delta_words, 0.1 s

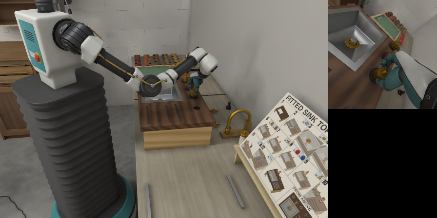R 170 598 1129, -1 100 0, -29 0 96, 28, tips 15 25 124, 24 67 125, 7 68 125, -10 43 56, -22 42 51. Base. Camera 786, 0 54 84, 100 -1 0

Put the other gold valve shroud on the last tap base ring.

R right 0 cw 25 close 15t502521494i498490497m499490497r500500500l500500500 B500500500
